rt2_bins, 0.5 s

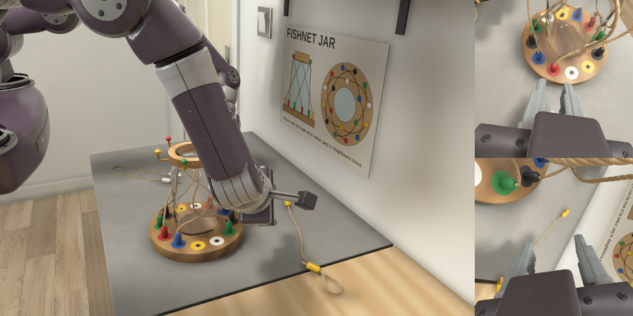R 525 -244 98, 52 59 -62, 24 60 77, 56. L 487 -45 97, -32 -61 -73, -87 49 -2, 23. Base. Camera 235 -812 487, 34 84 -42, 93 -37 0

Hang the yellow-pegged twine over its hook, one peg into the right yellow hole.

0 156 148 125 90 89 184 103 128 128 128 128 128 128 194 128 128 128
